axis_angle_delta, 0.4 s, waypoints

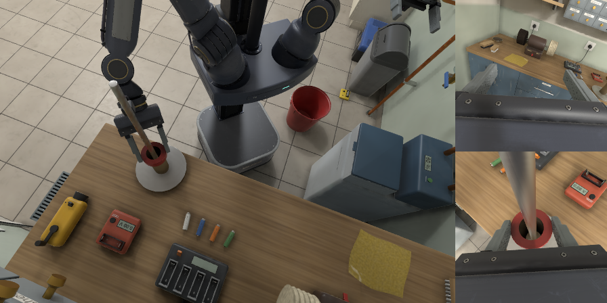R 325 -493 1012, 71 -1 -71, 0 -100 1, 65. L 318 265 1211, 84 -53 -15, -50 -85 18, 110. Camera 625 -445 1625, -34 21 -92, 40 91 6

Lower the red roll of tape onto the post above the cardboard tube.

right position: 0.0 0.0 0.0; rotation: 0.39 0.46 -0.80 0.6; gripper: 8.9
left position: -0.1 0.0 0.0
